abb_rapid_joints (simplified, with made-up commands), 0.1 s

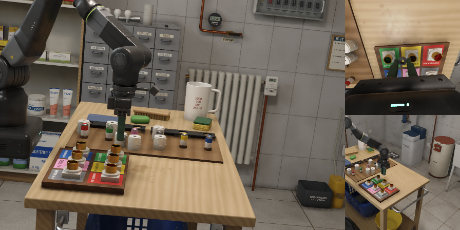R joints 32 40 81 0 59 -32, 470 -327 964, 0 0 -100, 1 -100 0, 23. Torso joints 476. Base. Camera 502 -1957 1447, 7 97 -24, 99 -4 10
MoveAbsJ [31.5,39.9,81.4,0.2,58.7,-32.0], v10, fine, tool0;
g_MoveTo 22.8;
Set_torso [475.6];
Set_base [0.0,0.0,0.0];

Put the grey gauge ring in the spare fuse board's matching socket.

MoveAbsJ [37.3,39.7,82.0,-0.1,58.3,-37.6], v400, fine, tool0;
g_MoveTo 16.9;
